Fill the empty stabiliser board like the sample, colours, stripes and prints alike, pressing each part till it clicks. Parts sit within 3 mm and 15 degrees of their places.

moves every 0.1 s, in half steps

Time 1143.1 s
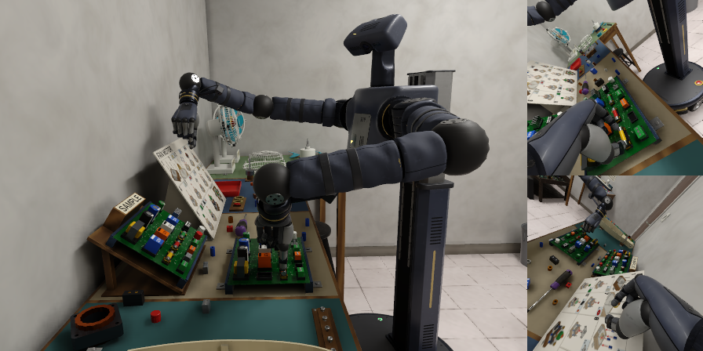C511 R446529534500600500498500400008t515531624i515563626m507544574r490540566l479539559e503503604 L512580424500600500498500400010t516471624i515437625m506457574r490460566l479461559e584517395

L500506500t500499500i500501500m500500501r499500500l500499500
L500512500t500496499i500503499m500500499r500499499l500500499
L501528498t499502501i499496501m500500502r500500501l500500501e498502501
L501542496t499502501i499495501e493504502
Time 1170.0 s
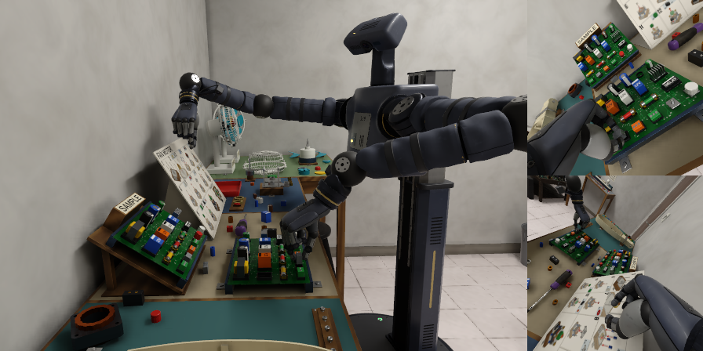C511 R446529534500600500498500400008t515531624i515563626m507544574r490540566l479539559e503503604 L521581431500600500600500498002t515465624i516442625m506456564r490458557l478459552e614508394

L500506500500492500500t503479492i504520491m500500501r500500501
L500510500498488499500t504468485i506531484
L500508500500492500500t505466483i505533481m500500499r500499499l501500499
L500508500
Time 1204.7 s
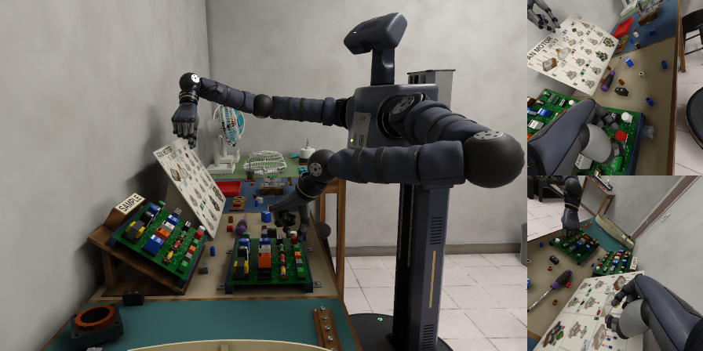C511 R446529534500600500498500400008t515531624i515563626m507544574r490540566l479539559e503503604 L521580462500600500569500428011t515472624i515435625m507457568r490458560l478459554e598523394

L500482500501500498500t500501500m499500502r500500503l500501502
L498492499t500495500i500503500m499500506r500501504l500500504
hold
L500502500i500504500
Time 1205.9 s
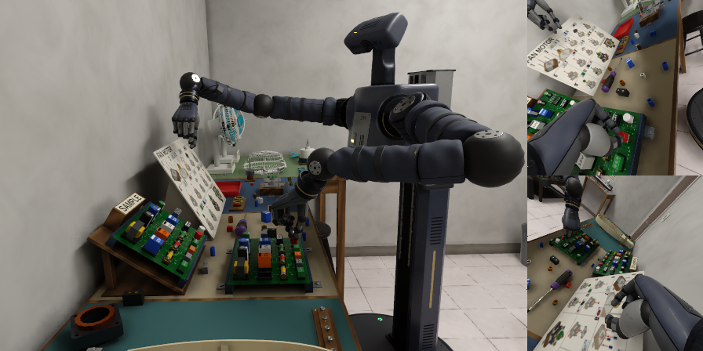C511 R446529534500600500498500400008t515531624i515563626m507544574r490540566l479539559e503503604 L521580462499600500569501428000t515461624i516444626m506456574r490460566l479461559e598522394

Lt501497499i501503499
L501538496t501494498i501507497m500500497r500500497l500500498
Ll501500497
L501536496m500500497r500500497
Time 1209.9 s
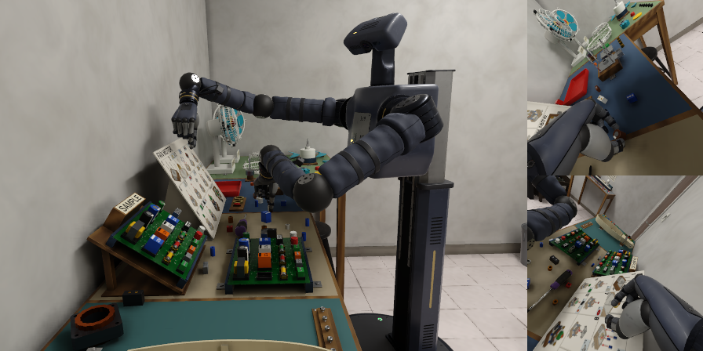C511 R446529534500600500498500400008t515531624i515563626m507544574r490540566l479539559e503503604 L508589552500600500517500401006t515468624i515437625m506456574r490460566l479461559e532551453

Lt500499500i500501500
L500496500500498500500t501495498i501505498m500500499r500500499l500500499
L499480498499488502500t501491497i501509497m500500497r500500497l501500497
L499462496499476502500
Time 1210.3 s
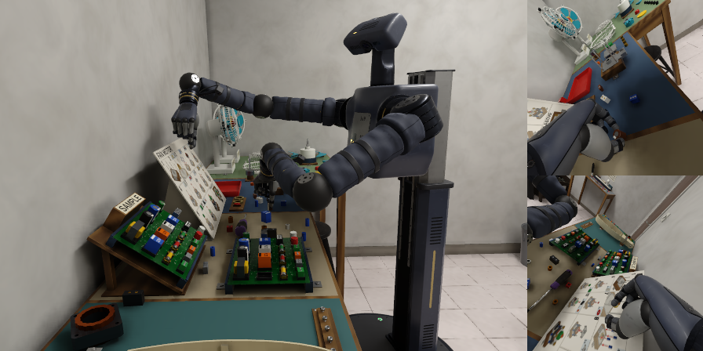C511 R446529534500600500498500400008t515531624i515563626m507544574r490540566l479539559e503503604 L507587552499600500521500402005t515467624i516438625m506456573r490460565l479461558e532550452

L499452489499468502500m500500497r500500497l501499497
L497450482499464502500t500493498i501507498m500500497r500500497l500500498
L495450476499462504500m500500497r500500497l500500498
L495456467497462503500m500500497r500500497l500500498
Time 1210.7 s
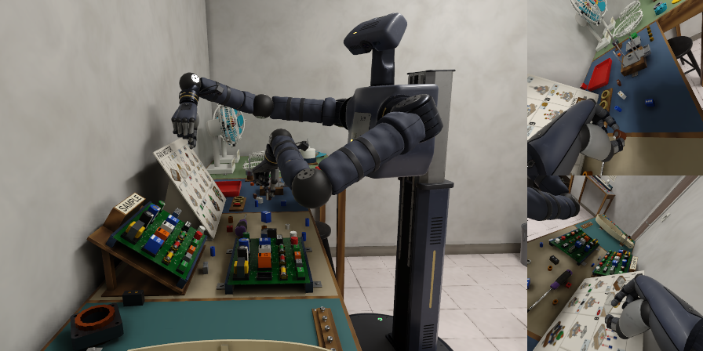C511 R446529534500600500498500400008t515531624i515563626m507544574r490540566l479539559e503503604 L507575547497600499550501413005t515467624i515439625m506456569r490460561l479461555e531548450

L493462460498464501500i501506498m500500497r500500497l500499498
L490468455499464502500t501493498m500500497r500499498l500499498
L489474451498464501500
L490478449498464501500m500500497l500499499
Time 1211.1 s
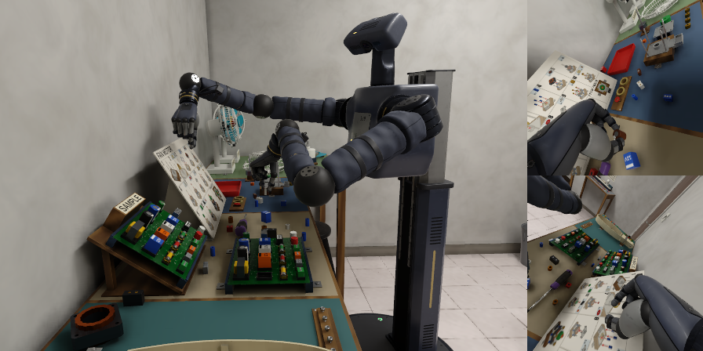C511 R446529534500600500498500400008t515531624i515563626m507544574r490540566l479539559e503503604 L504568537496600497572500430005t515467624i516438625m506456566r490459558l479459552e532545445

L490482449498464501500r499499499
L488486447496462501500
L488490447496462501500
L489492445497464503500
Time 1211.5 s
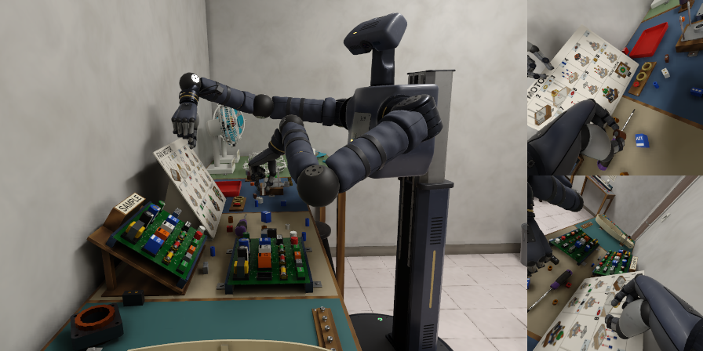C511 R446529534500600500498500400008t515531624i515563626m507544574r490540566l479539559e503503604 L502565526497600494587500451005t515467624i516438625m506456564r490459557l478459552e534544441

L489494445497464503500e508492479
L489498445496464501500e505490481
L488498447496464499500
L488498447496462499500
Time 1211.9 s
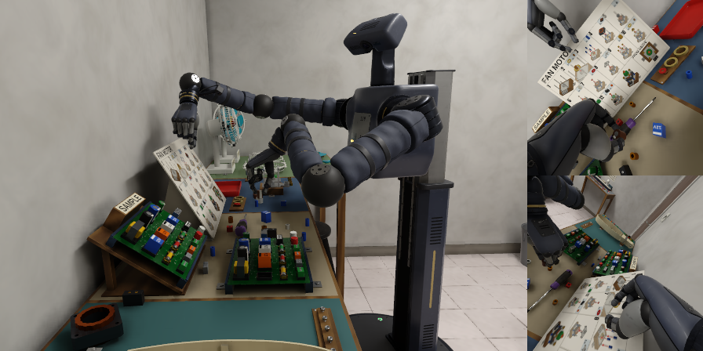C511 R446529534500600500498500400008t515531624i515563626m507544574r490540566l479539559e503503604 L499564512498600491598500481005t515467624i516438625m506456564r490459557l478459552e535543436

L488500447496462501500
L489502445496464501500e506484479
L487500444496464499500e502462471
L486500446496464499500e498450470
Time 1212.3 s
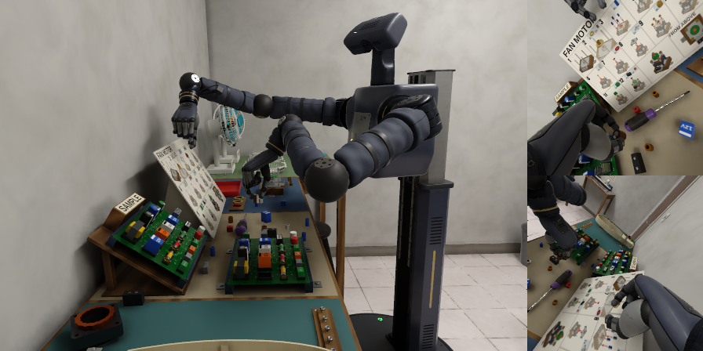C511 R446529534500600500498500400008t515531624i515563626m507544574r490540566l479539559e503503604 L497564501501599489600500506005t515467624i516438625m506456564r490459557l478459552e537539432

L488502447496464499500e499450473
L489502445498464499500e503452476
L487502444498462499500e502452478
L487504444496462499500e501452484
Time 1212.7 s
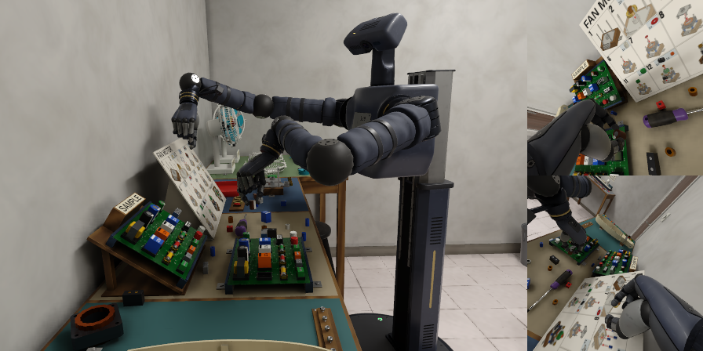C511 R446530534500600500498500400008t515531624i515563626m507544574r490540566l479539559e503503604 L494565487505599487593500537005t515467624i516438625m506456564r490459557l478459552e537528426

L487506444496464499500e502452486
L488508447496464499500e504458485
L488512447496464499500e503460490
L488514447499464498500e505462489
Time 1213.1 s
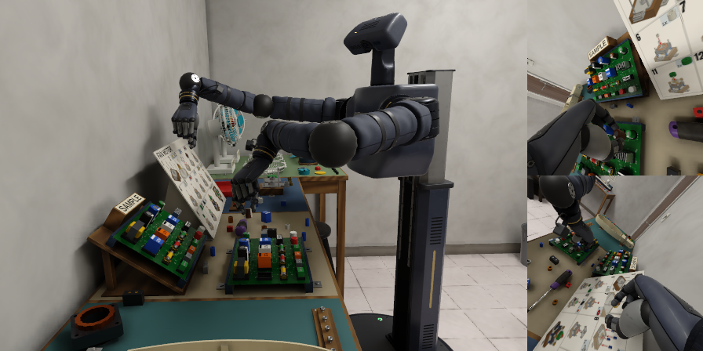C511 R446529534500600500498500400008t515531624i515563626m507544574r490540566l479539559e503503604 L492568475510599487579500562005t515467624i516438625m506456564r490459557l478459552e538518423

L488520449499464498500e501464496
L489526451497464497500e498468499
L491532458497464497500e495478505
Re500498500 L493538467498464499500e490482512
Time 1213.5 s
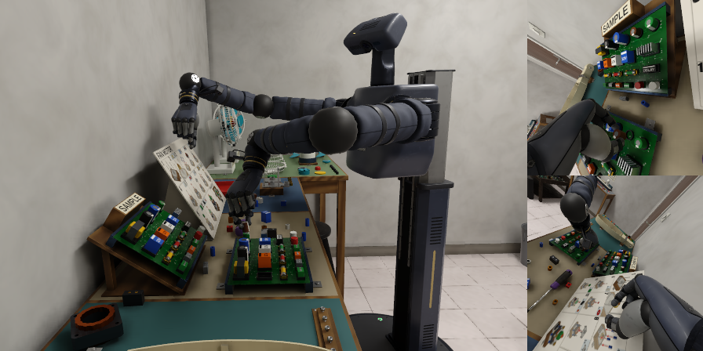C511 R446529534500600500498500400008t515531624i515563626m507544574r490540566l479539559e503503604 L490573466515598489561500579005t515467624i516438625m506456564r490459557l478459552e538512422

L495538480498470499500e487486517
L496530491499478498500e487490517
L499516498e493492509
L500504500500498500500
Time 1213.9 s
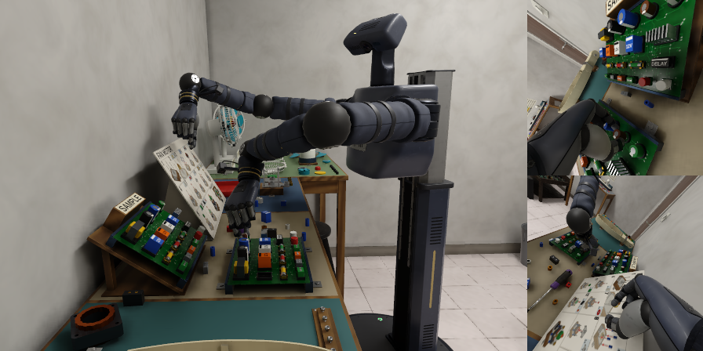C511 R446530534500600500498500400008t515531624i515563626m507544574r490540566l479539559e503503604 L489580463517598491547500589005t515467624i516438625m506456564r490459557l478459552e535509425

hold
hold
L502504501502506501500
L502510501502512501500
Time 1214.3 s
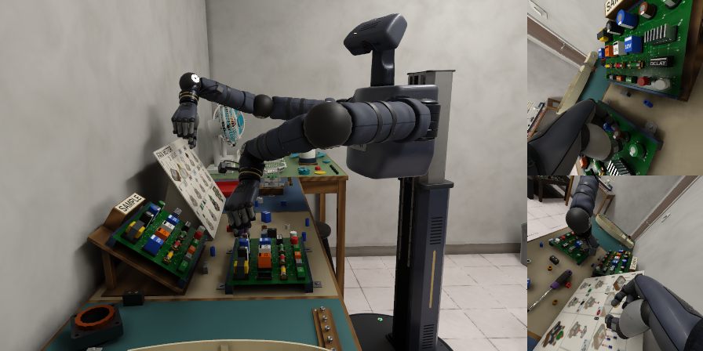C511 R446529534500600500498500400008t515531624i515563626m507544574r490540566l479539559e503503604 L489580463517598491549500587005t515467624i516438625m506456564r490459557l478459552e536509425

L499510502
L498508501502502501500
L500506500505502505500
L502502499507500512500
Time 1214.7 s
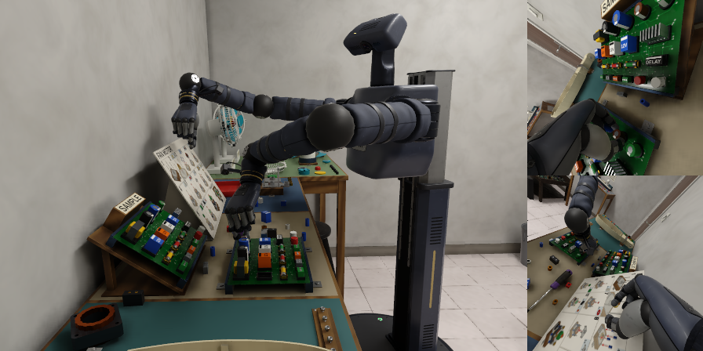C511 R446529534500600500498500400008t515531624i515563626m507544574r490540566l479539559e503503604 L489582463513599493552499586005t515467624i516438625m506456564r490459557l478459552e537510424

L509500496510500522500
L512500495514500525500
L509500496510500515500
L502500499503500505500
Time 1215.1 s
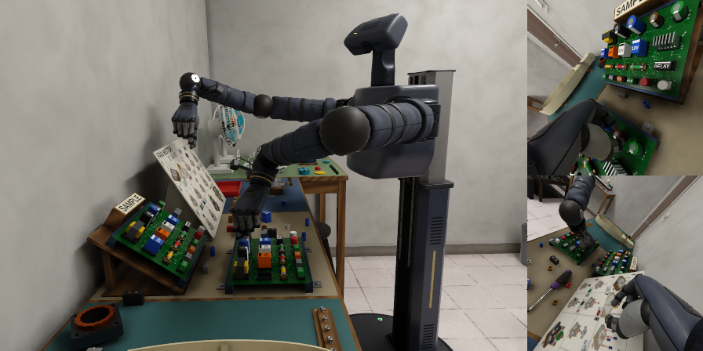C511 R446529534500600500498500400008t515531624i515563626m507544574r490540566l479539559e503503604 L490582462500600500552500586005t515467624i516438625m506456564r490459557l478459552e542511417

hold
hold
Lt500496499i501505499r500499500
Lt500499500i500502500
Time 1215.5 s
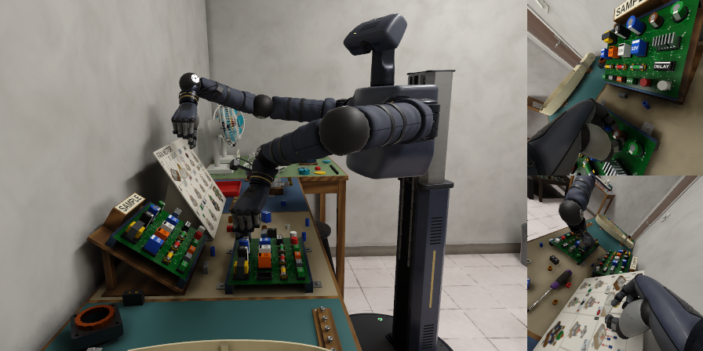C511 R446529534500600500498500400008t515531624i515563626m507544574r490540566l479539559e503503604 L490582463500600500552500586005t515467624i516438625m506456564r490458557l478459552e542511417

Lt500501500i500499500r500501500
Lt500502500i500498500r500501500
Lt500502500i500498500
Li500498500
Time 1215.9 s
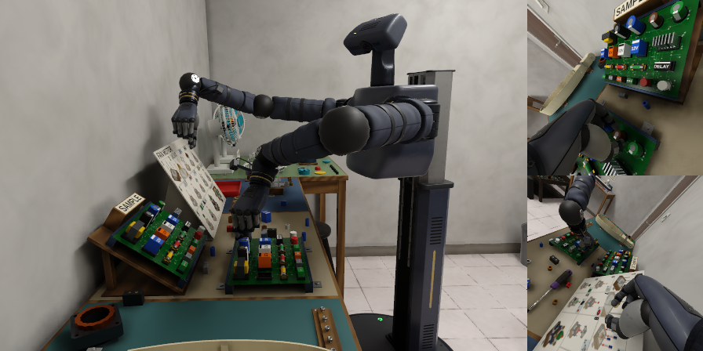C511 R446529534500600500498500400008t515531624i515563626m507544574r490540566l479539559e503503604 L490582463500600500552500586008t515469624i516436625m506456564r490459558l478459552e542511418

Lt500503500i500499500m500500502r500500502l500500502
Lm500501505r500500504l501502503
L500498500m500501504l501502503
L501486498t500501500i499499500m500502505l500501502
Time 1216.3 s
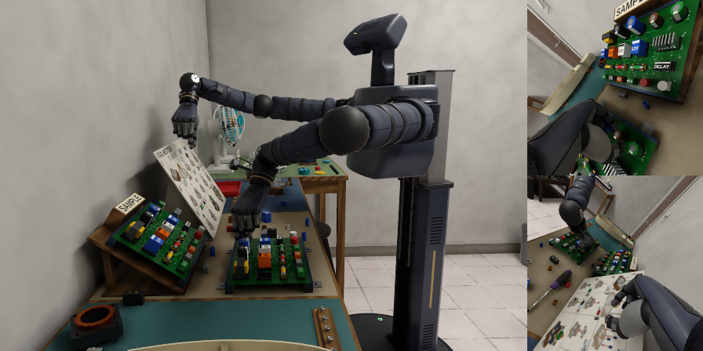C511 R446529534500600500498500400008t515531624i515563626m507544574r490540566l479539559e503503604 L490581462500600500552500586011t515472624i516435625m506457568r490459561l479461555e542511418

L501476498t500501500m500501504r500500502l500500502
L501478498r500500502l500500502
L501486498t500496500i500504500m500498504r500501504l501501504
L499494498i500505500
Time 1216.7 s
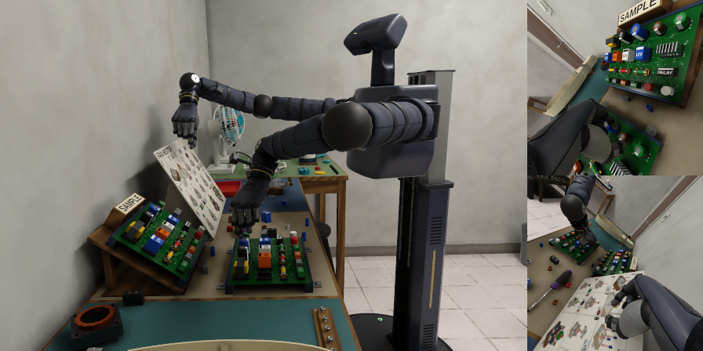C511 R446529534500600500498500400008t515531624i515563626m507544574r490540566l479539559e503503604 L490577462500600500552500586011t515471624i515434625m506458572r490460564l479461558e543509417

Lt500496500i500505500
L500502500t500496500i500505500
L502504501i500505500
L502504501t500496500i501506500
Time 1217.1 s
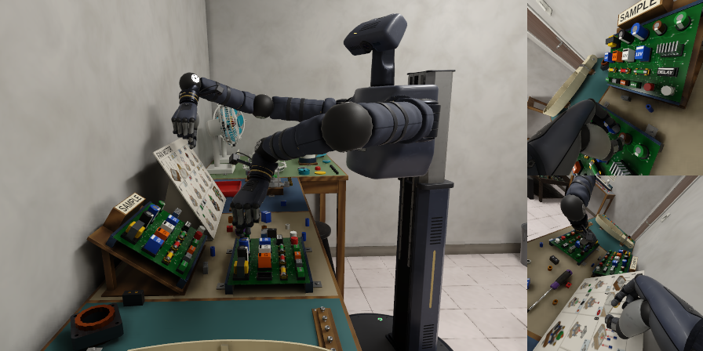C511 R446529534500600500498500400008t515531624i515563626m507544574r490540566l479539559e503503604 L490578462500600500552500586002t515466624i516441626m506456574r490460566l479461560e543510417

L500504500t500496500i501506500
L500508500t500496500i501506500
L500512500t500496500i500505499e497502503
L502524501t500496500i500504499e495508503
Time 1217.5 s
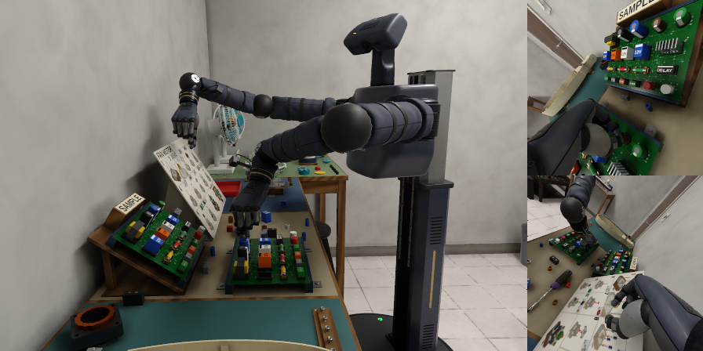C511 R446529534500600500498500400008t515531624i515563626m507544574r490540566l479539559e503503604 L490579462500600500552500586000t515462624i516447626m506456574r490460566l479461560e543510417

L502536501t500496500e497516503
L504538499t501499499e497518503
Lt501495498i501507498m500500499r500499499l500499499e497514503
Lt502494498i502509497m500500497r500500497l501500497
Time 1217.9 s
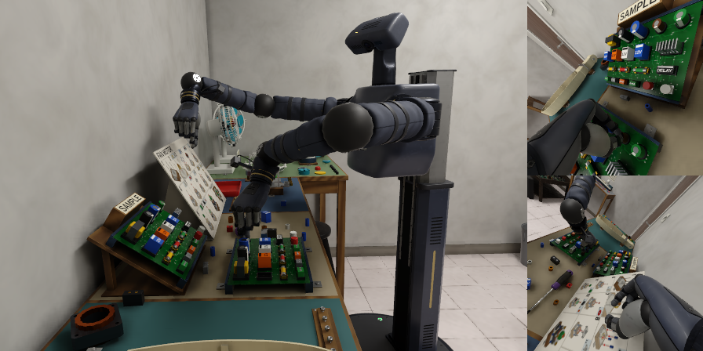C511 R447529534500600500498500400008t515531624i515563626m507544574r490540566l479539559e503503604 L490580462498600499551502586000t514461624i516447626m506456574r490460565l479461559e543510417

L502536499
L502532499m500500497r500500498l501500498
L501512498t501497499i500504498m500501500l500499500
L501490502t500502500i499497499m500500502r500500502l500500501
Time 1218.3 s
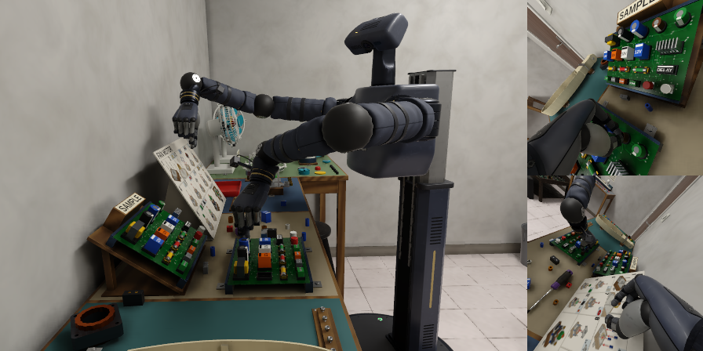C511 R446529534500600500498500400008t515531624i515563626m507544574r490540566l479539559e503503604 L490580462499600500551500586000t515461624i516447626m506456571r490460563l479461557e543510417

L505482520501504498500t500506500i499492500m500500504l500500502
L510478545500510500500t500505500i499494500r500500502
L519484572500514500500t500511500i499488500r500500502l500500502e470490533
L524492592500516500500t500511500i499489500l500500501e456492552
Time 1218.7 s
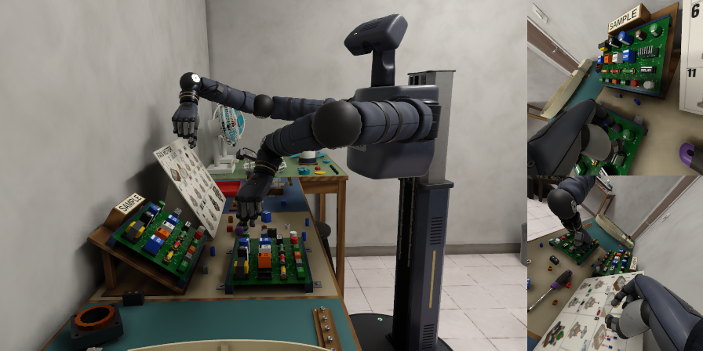C511 R446529534500600500498500400008t515531624i515563626m507544574r490540566l479539559e503503604 L493576474500600500558500581007t515469624i515437625m506456575r490460566l479461559e539509421

L523498602500518500500e453500562
L522502604500520500500e452506567
Re501496502 L526502605500520500500e454504574
L526498605500520500500e456480587
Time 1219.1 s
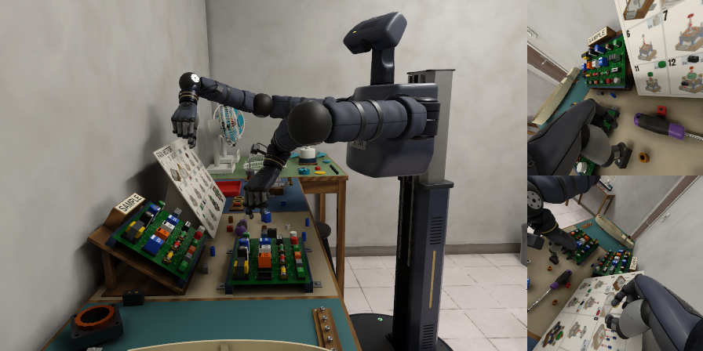C511 R446529534500600500498500400008t515531624i515563626m507544574r490540566l479539559e503502604 L498576497500600500570500572017t515475624i515431625m506456575r490460566l479461560e528509436

L529504604500520500500e462484591
L523504602500520500500e468496584
L523510596501518498500
L520516583502516501500
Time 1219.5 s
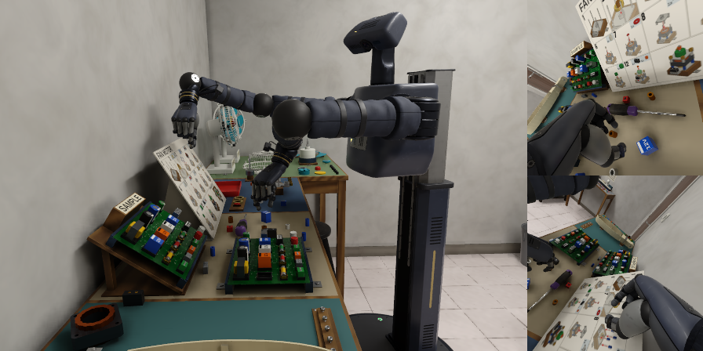C511 R446529534500600500498500400008t515531624i515563626m507544574r490540566l479539559e503502604 L503578519500600499580500561017t515476624i515431625m506456575r490460566l479461560e521508456

L515522558502512501500
L509524534500508500500
L504514516500506500500
hold
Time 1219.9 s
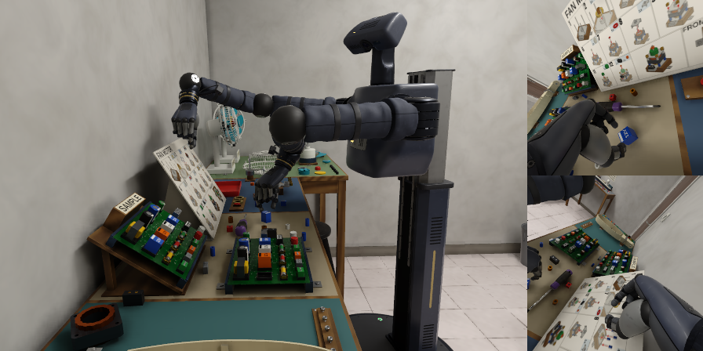C511 R446529534500600500498500400008t515531624i515563626m507544574r490540566l479539559e503502604 L505582526500600499583501556017t515476624i515431625m506456575r490460566l479461560e519511464

hold
L501500498
L500504500502498501500
L495518503502494501500
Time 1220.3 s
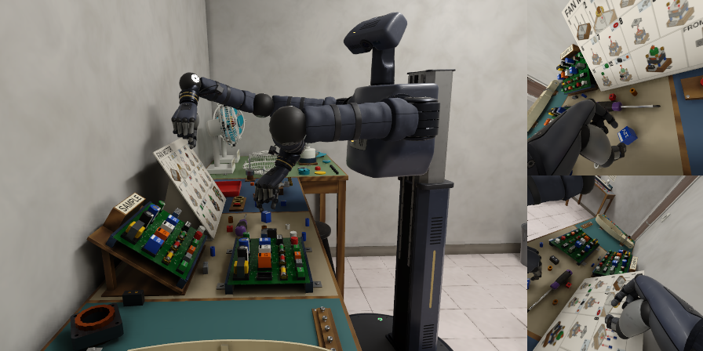C511 R446529534500600500498500400008t515531624i515563626m507544574r490540566l479539559e503502604 L505582526499600500582500557017t515476624i515431625m506456575r490460566l479461560e519512464

L491528508501490498500t500497500i500504500
L494524507t500496500i500505500
L499514502i500505500e499500510
Lt500497500i500505500e499496502
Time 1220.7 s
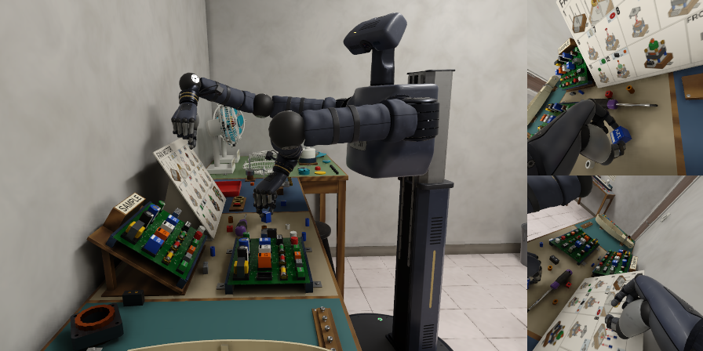C511 R446530534500600500498500400008t515531624i515563626m507544574r490540566l479539559e503502604 L504587527500600500580500560011t515472624i515436625m506456575r490460566l479461560e519515466

Lt500497500i500505500
L500500500t500497500i500505500
Lt500499500i500503499
L500498500t501494498i501507497m500500498r500499498l500500499
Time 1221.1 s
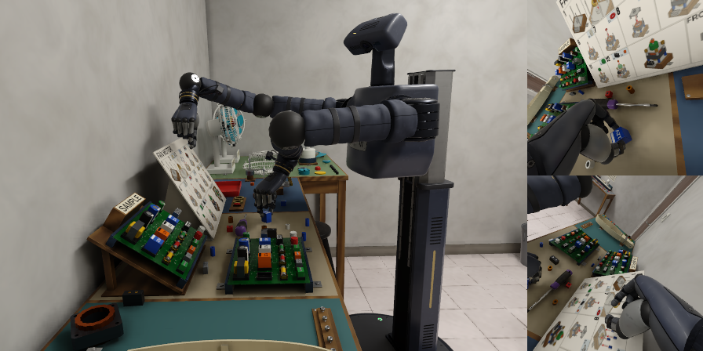C511 R446529534500600500498500400008t515531624i515563626m507544574r490540566l479539559e503502604 L504587527500600500580500560009t515472624i515438626m506456575r490460566l479461560e519515466

L501482498500510500500t502489497i502510496m500500497r500500497l501500497
L500462492500522500500t501490497i501509497m500500497r500500497
L499448481500530500500i501508498m500500497r500500497l501500497
L500444471500534500500t501491498m500500497r500500497l500500497
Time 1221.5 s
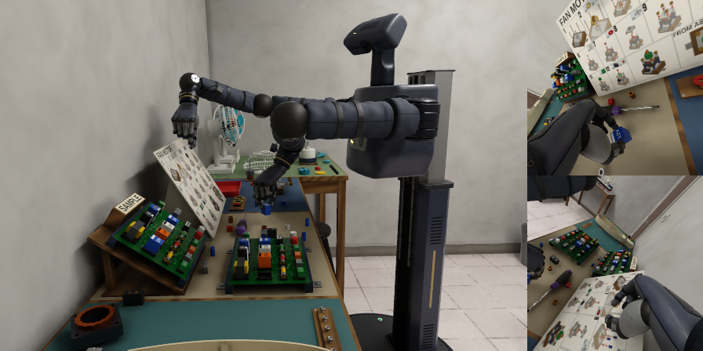C511 R446529534500600500498500400008t515531624i515563626m507544574r490540566l479539559e503502604 L504578524500600500590500545008t515470624i515439625m507456571r490460562l479461556e520509460

L499450458500536500500m500500497r500500497e521448425
L498458448500536500500m500500497r500500497l500500498
L498466441500536500500i501508498m500500497r500499497l500499498
L499474437500536500500t500492498m500500497
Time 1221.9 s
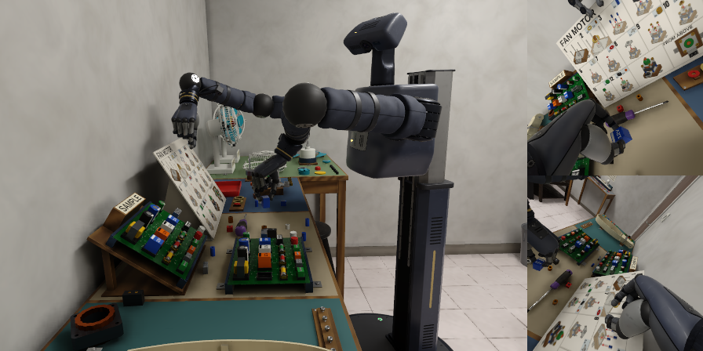C511 R446529534500600500498500400008t515531624i515563626m507544574r490540566l479539559e503502604 L503569513500600500598500518008t515470624i515439625m507456567r490459559l479460553e526500442

L500482435500536500500m500500497r500499498l500499498
L498486433500536500500m500500497e567486405
L498488433502536501500e576488407
L498492433500536500500t501493498m500499498r499499499l500499499
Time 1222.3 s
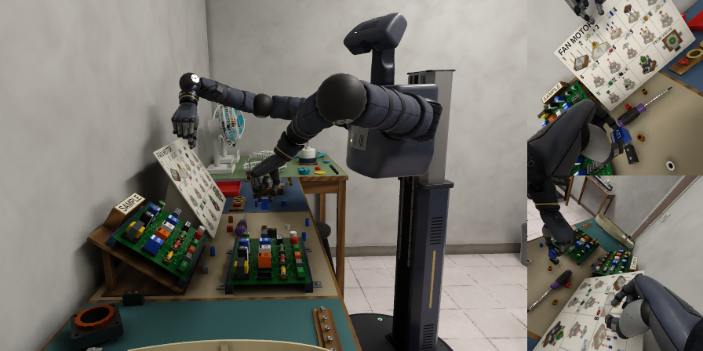C511 R446529534500600500498500400008t515531624i515563626m507544574r490540566l479539559e503502604 L503566498500600500599500490008t515470624i515439626m507456564r490459557l479460552e541496420

L498496433500536500500
L498498433500536500500
L499500431500536500500r500498499l500499500
L499500431500536500500
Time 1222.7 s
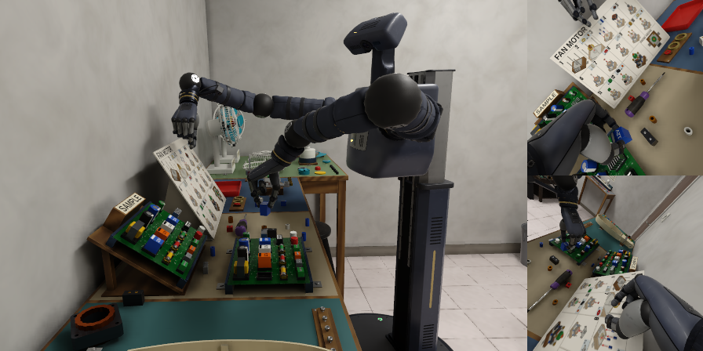C511 R446529534500600500498500400008t515531624i515563626m507544574r490540566l479539559e503502604 L503566483500600500593500463009t515471624i515439625m507455563r490457556l478458551e560498405

L498500433500538500500e573500465
L498498433498538499500
L498498433498536499500
L498500433500536500500
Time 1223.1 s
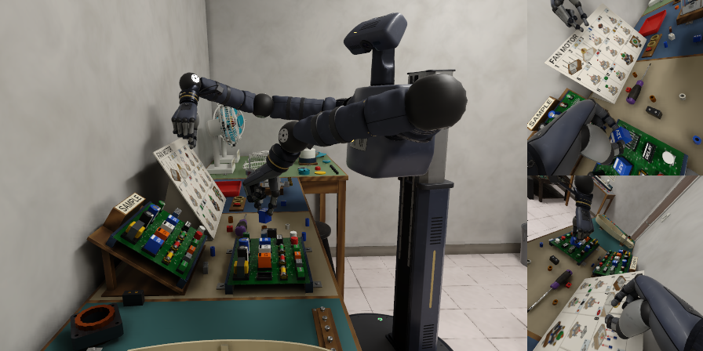C511 R446529534500600500498500400008t515531624i515563626m507544574r490540566l479539559e503502604 L503566468501600500579500439009t515471624i515439625m507455563r490457556l478458551e575499398

L497500430500538500500
L499500431500538500500
L498500433500538500500
L498500435498538499500
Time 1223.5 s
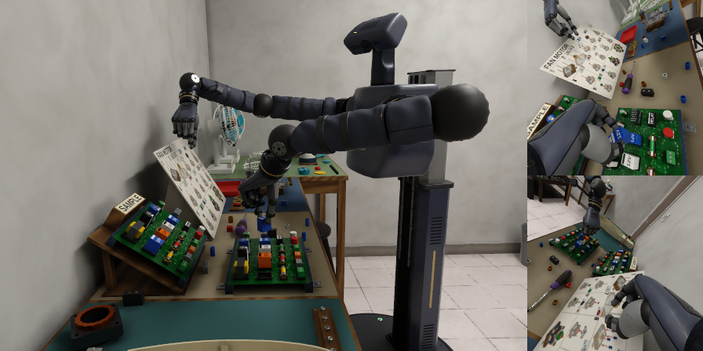C511 R446529534500600500498500400008t515531624i515563626m507544574r490540566l479539559e503502604 L502566452501600500559500419009t515471624i515439625m507455563r490457556l478458551e583503396

L500500435500538500500
L500500434500538500500
L498504433500538500500e489498503
L498506435500538500500
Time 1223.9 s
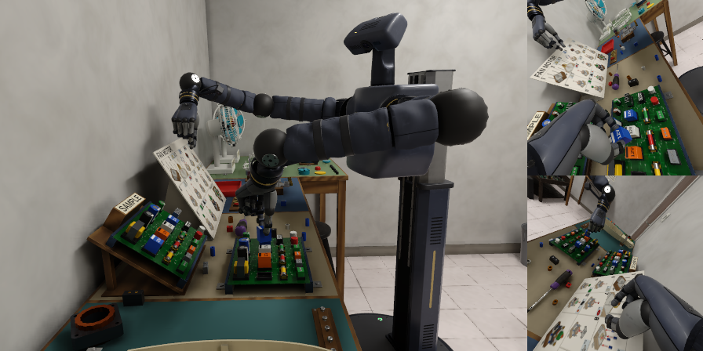C511 R446529534500600500498500400008t515531624i515563626m507544574r490540566l479539559e503502604 L502566437501600501534501406009t515471624i515439625m507455563r490457556l478458551e583505396

L498510435499536502500
L499520439498536501500
L498530448498536499500
L497538460498532499500
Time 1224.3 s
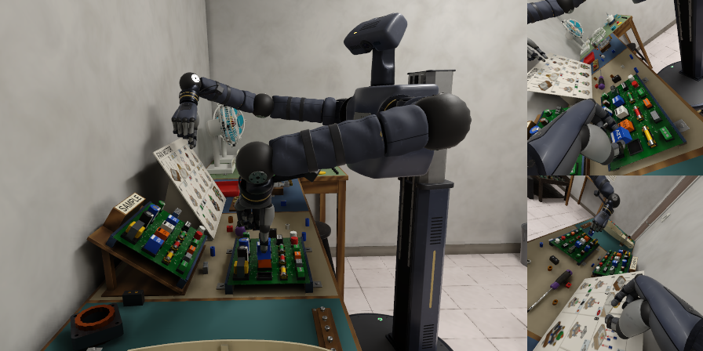C511 R446529534500600500498500400008t515531624i515563626m507544574r490540566l479539559e503502604 L502572425500600501507501400009t515471624i515439625m507455563r490457556l478458551e577507397

L498538477500522500500
L500530492500512500500
L500516500498506499500
hold
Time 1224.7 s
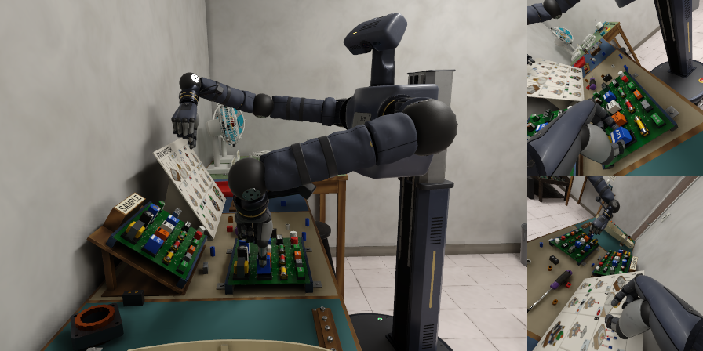C511 R446529534500600500498500400008t515531624i515563626m507544574r490540566l479539559e503502604 L502577423501600500498500400009t515471624i515439625m507455563r490457556l478458551e572509398

L500500500
hold
Lt502489497i502511496m500501501r500501501
L502502499499500502500t503478493i504521492m500501502l501501501
L504504499t505467486i507531484
L504506501t505466485i506532483m499500500
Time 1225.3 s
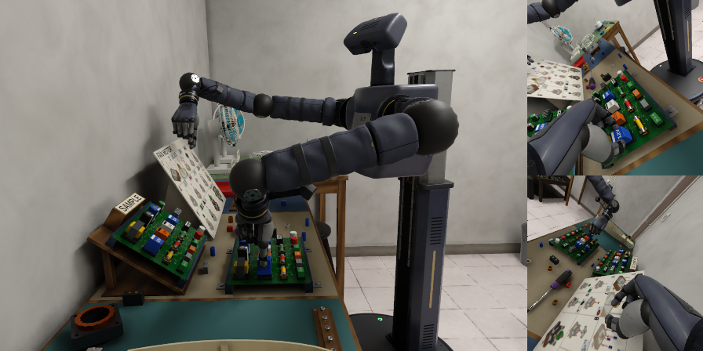C511 R446529534500600500498500400008t515531624i515563626m507544574r490540566l479539559e503502604 L502578422500600500498500400007t515469624i516440625m507456564r490458557l478459552e573509398

L502506501t504466485i506533483r500499499
L500506500m500499499l500499499
L500506500
L500514500500496500500
